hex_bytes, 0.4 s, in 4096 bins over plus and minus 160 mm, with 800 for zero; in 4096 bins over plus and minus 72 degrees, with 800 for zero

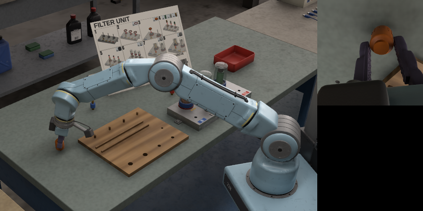R -296 1026 1317, -20 98 1, 1 -1 100, 31. Base. Camera 1918, 2 55 84, 100 -4 0

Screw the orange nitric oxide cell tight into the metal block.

800800800800800800B9B800800800
